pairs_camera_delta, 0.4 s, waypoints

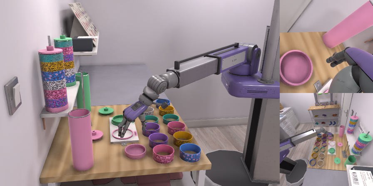R -32 166 1109, -10 88 47, -84 18 -51, 93, tips 15 -10 122, 24 104 119, 6 105 123, -8 32 78, -18 32 70. Base. Camera 611, 0 -94 -34

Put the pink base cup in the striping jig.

position x=+16 y=+16 z=-49 rotation rx=-0.2 ry=-9.1 rz=-3.4 thumb thumb_x=+0 thumb_y=+0 thumb_z=+0 index index_x=+0 index_y=+0 index_z=+0 middle middle_x=+0 middle_y=+0 middle_z=+0 ring ring_x=+0 ring_y=+0 ring_z=+0 little little_x=+0 little_y=+0 little_z=+0
